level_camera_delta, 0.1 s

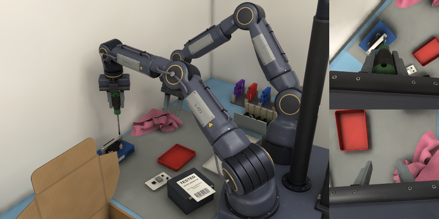R -9 806 1319, -21 94 -27, -79 0 61, 50. L -217 712 1235, -4 100 3, 100 4 3, 32. Base. Camera 939, -2 52 86, 100 5 0

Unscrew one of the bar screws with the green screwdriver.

R500500500 L491492489499513501468 B500500500
